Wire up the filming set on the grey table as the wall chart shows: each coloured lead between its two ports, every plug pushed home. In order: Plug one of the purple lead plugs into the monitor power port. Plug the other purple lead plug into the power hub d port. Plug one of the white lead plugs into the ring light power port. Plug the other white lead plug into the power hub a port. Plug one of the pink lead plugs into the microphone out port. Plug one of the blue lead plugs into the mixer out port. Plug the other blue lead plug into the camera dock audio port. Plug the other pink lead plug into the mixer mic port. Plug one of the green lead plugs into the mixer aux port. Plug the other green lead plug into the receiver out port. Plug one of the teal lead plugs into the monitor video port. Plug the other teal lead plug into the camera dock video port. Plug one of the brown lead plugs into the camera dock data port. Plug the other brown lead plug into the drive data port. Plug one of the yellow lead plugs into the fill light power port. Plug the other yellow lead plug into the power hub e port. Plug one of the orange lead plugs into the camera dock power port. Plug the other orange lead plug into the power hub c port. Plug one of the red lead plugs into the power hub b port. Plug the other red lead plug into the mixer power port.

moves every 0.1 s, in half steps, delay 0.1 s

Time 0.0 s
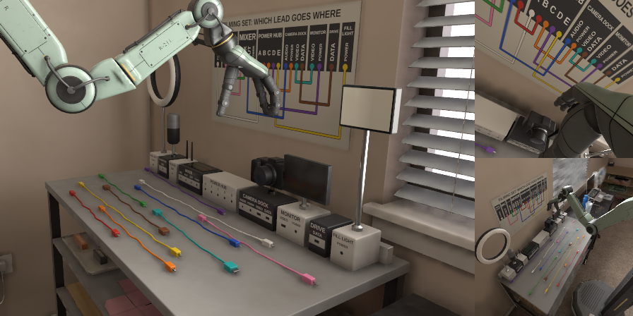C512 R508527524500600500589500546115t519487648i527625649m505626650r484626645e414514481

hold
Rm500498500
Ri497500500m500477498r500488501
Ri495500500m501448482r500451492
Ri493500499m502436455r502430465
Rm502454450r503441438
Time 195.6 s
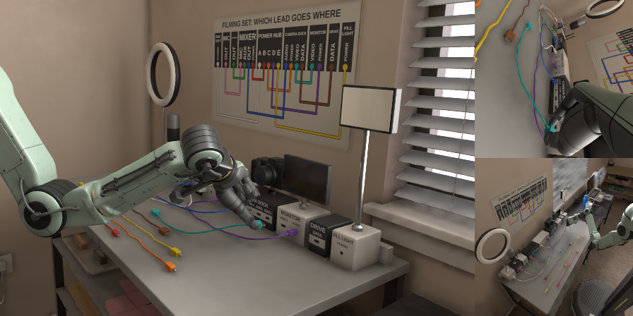C512 R514584479555582516482493598006t519538649i521572650m508554576r487552568e416570453

R518506523501464502500
R522510523500464500500
R525514525500466500500
R527518524500468500500
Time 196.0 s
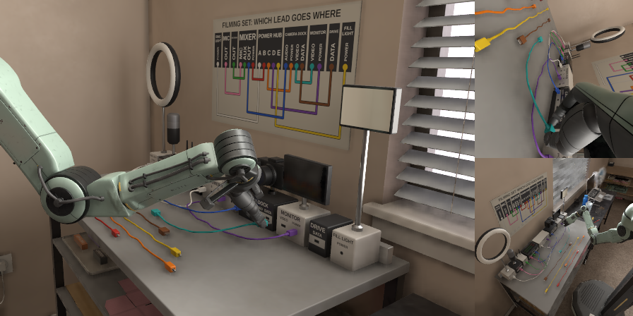C512 R517586485549582529458493591006t519538649i521572650m508554576r487552568e425563453

R529520523500472500500
R527520524500482500500
R523518521
R513512512
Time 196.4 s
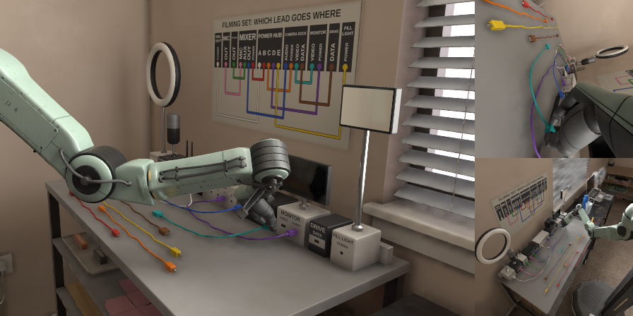C512 R523591490542582539440492580006t519538649i521571650m508554576r487552568e436553454

hold
R500500500t501512497i502488497r500500499
Rt500508498i501492498
Rr500499500
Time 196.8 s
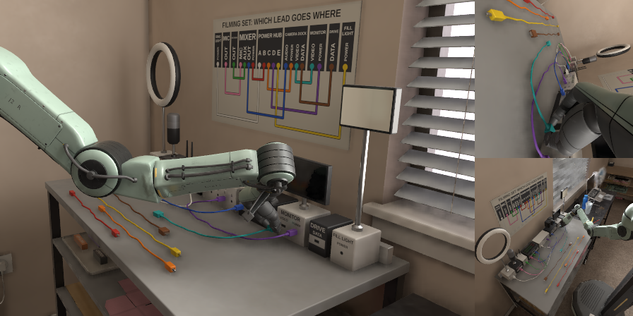C512 R525592492542582539440493580006t519538649i521572650m508554576r487552568e438551455

R505500502497498499500t501512497i502488496m500500501
R509500505495496498500i502487496
R512500508r500501500
R513500510t502513496m500500499
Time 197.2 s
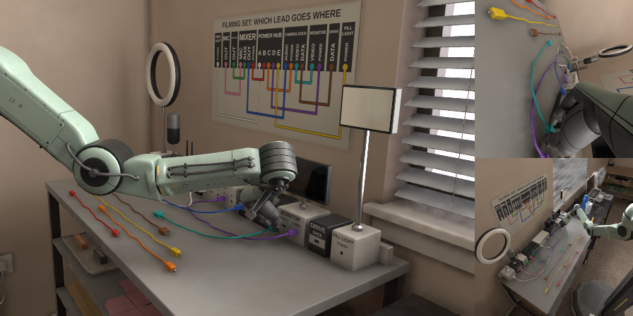C512 R526592493542583538439495579006t518538649i521572650m508554576r487551568e440549456

R512498508
R512498508t501514496i502487496
R509500507t501517495i503484494
Rt501519494i503481493
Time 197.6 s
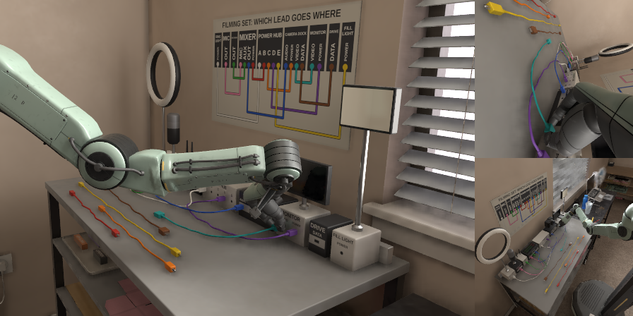C512 R528592494542583538439495579005t519538648i521572650m508554575r487552567e441547456

Rt501522493i504479492
Rt501525492i504477491
Rt502529489i505472488
R504502505500502500500t502531488i504470487
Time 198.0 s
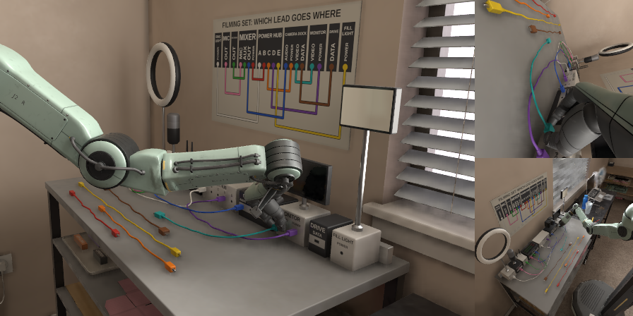C512 R528592494542583537439495579005t520539648i523571650m508554575r487552567e441547457

R505502507500506500500
R505502507499508498500i506470487
R506502509499506498500
R505504507502504499500
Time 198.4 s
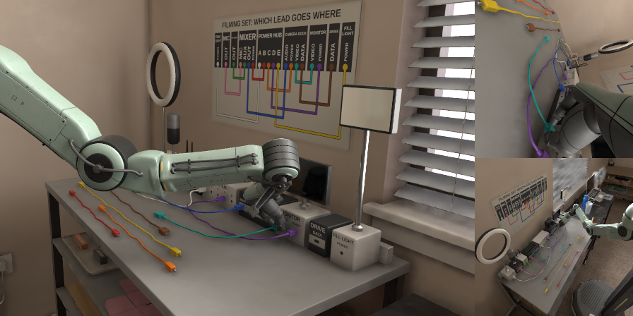C512 R528592494543583536442495581004t520539648i521571650m508554575r487552567e440549457

R507502506
hold
hold
R509502507
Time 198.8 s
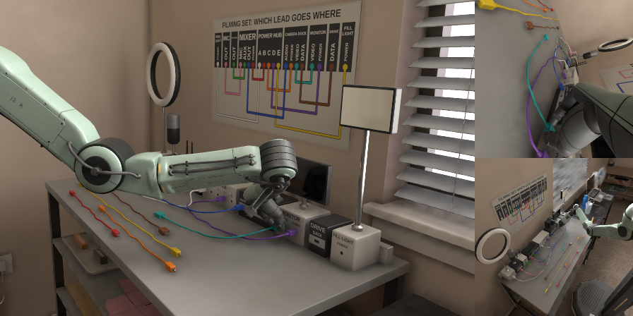C512 R528592494544583535443495582004t520539648i521571650m508554575r487552567e439550457

R510504509499498498500
R512504508499496498500
R513502510500496500500
R513504512500496500500t500530488i506469486
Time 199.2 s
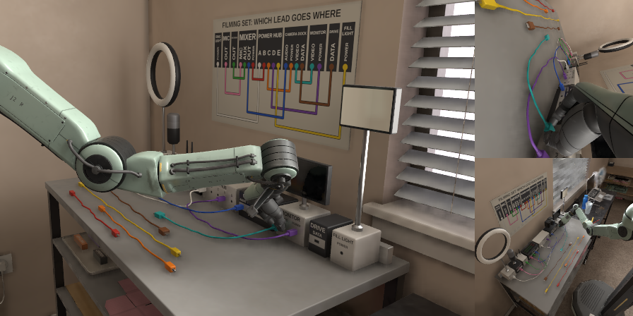C512 R529592494543583536442495581004t520539648i521571650m508554575r487552567e440549457

R513504510500496500500
R511502511
R511504513499498498500
hold
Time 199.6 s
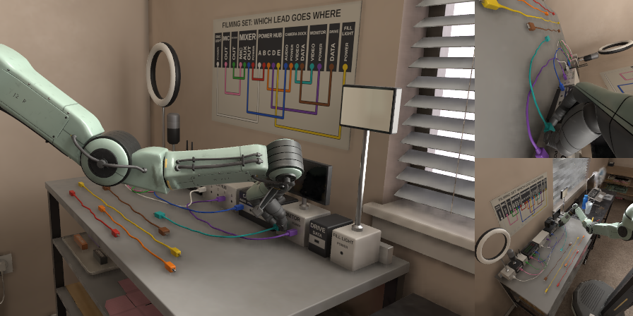C512 R529592495542583537440495580004t520539648i521571650m508554575r487552567e442546457

Rt503531488
hold
hold
R507504508t501526491i504475490
R503504503502498499500t501522493i504479492
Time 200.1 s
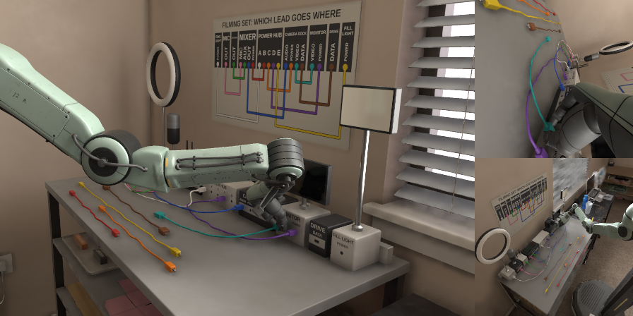C512 R529592495542583537439495579004t521539648i522571650m508554575r487552567e443545457

R497502499t501519494i504481493
R495502498502500499500t501517495i503483494
R495504498t501516495i501485494
Rt501515496i501486495
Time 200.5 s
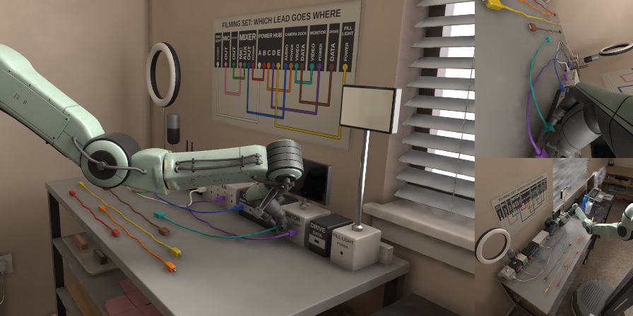C512 R529592495542582538439495579005t520538649i522571650m508554575r487552567e442547457

Rt502514496
R497500499i502487496
Rt502510497i502490497
R500500500t501503499i501497499
Rt500499500i500500499
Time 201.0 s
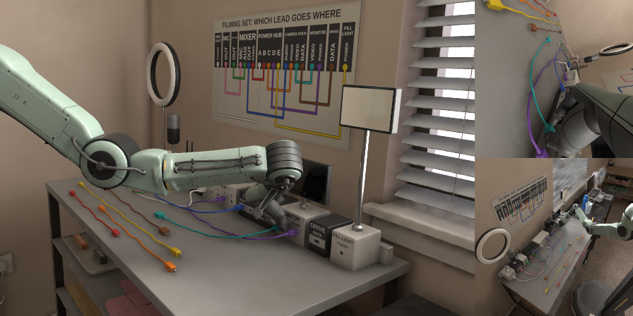C512 R529592495542582538439495579006t519538649i521572650m508554575r487552567e441547457

Ri499500500
R497496499t500499500i499500500
R497492497t500499500i500501500
R494490496t500497500i500502500
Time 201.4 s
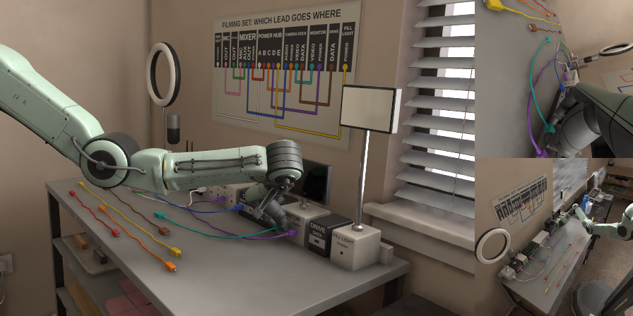C512 R529592494542582538439495579008t519536649i521574650m508554575r487552567e442547457

R491486495i500503500
R490484491t500499500m500499503r500498503
R487484490m500499505r500497507
R484486491m500499510r500497508
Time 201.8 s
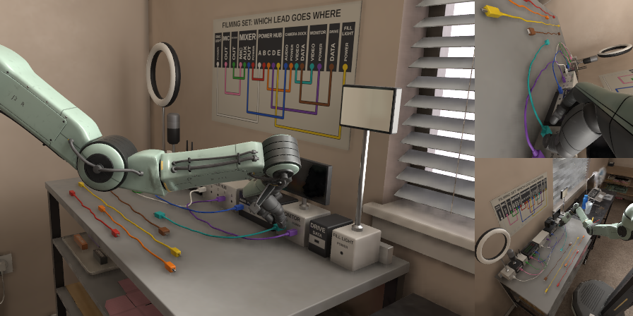C512 R527589493542582538439495579012t519534649i521577650m508553577r487551569e439549456

R475488501497506503500m500501506r500498507
R465492514493514509500m500500504r500499505
R458494523490520513500m500500503r500500504
R454494525489524515500m500500503
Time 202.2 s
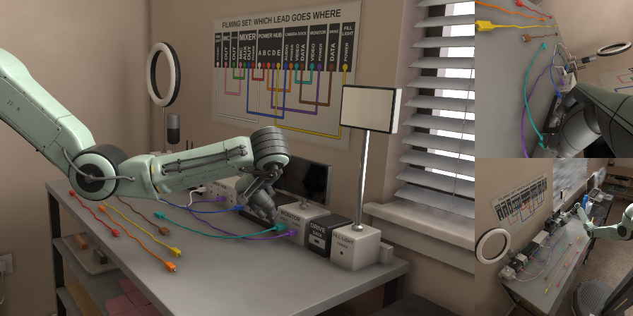C512 R521587493541585533443495582012t519534649i521577650m508553584r487548577e435554457

R454494525490526517500m500500503
R457494521490528519500m500500503
R461494520491528521500
R463496521492528523500
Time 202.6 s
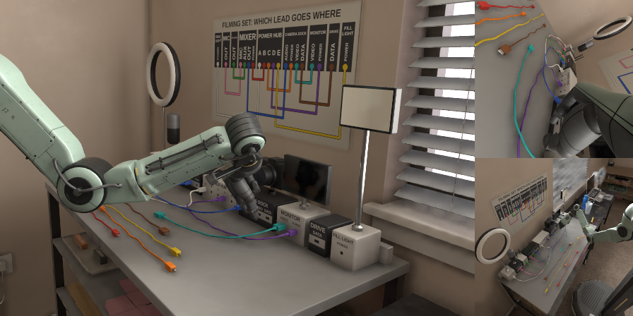C512 R511585498535592518462497592011t519534649i521577650m508552588r487548580e427562462

R465496520492528523500
R466498518494528522500
R468498517495528521500
R469498514495528521500
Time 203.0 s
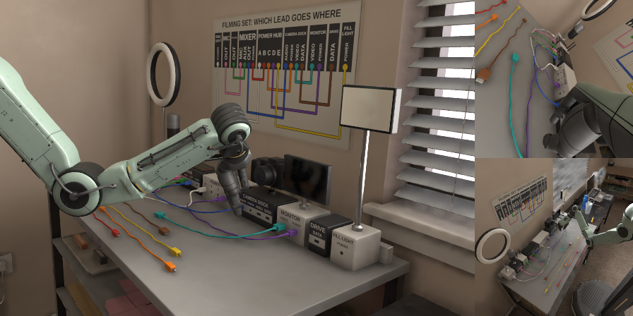C512 R503585502522597506484498599011t519534649i521577650m508552589r487548580e423565465

R469498514498530522500
R470500516501530523500
R469500514501528523500
R470500512500528522500
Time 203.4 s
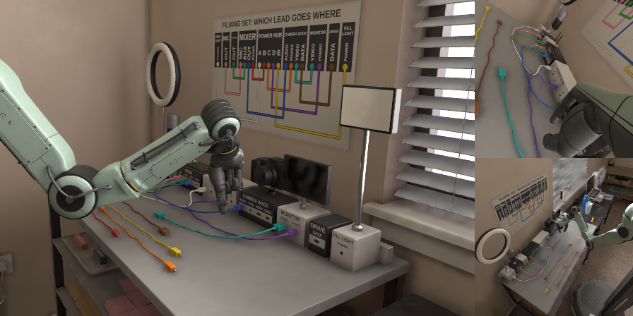C512 R495585505506600501507499600011t519534649i521577650m508552589r487548580e419568467

R470500512502528521500
R470500512504528522500
R468502513506530521500
R468502513506530521500
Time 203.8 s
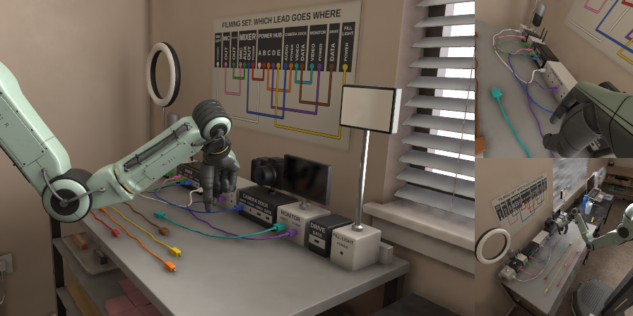C512 R488585508489599503529500596011t519534649i521577650m508552589r487548580e415570468

R468504511506528521500
R466504511508528520500
R464504512510530520500
R461504511512530519500
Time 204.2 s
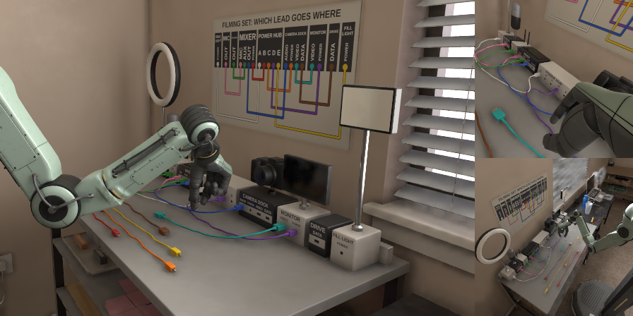C512 R479585511474595514553502585011t519534649i521577650m508552589r487548580e407575467

R457506511514530518500
R453508512514528518500
R450508515513526516500
R450508515511522513500
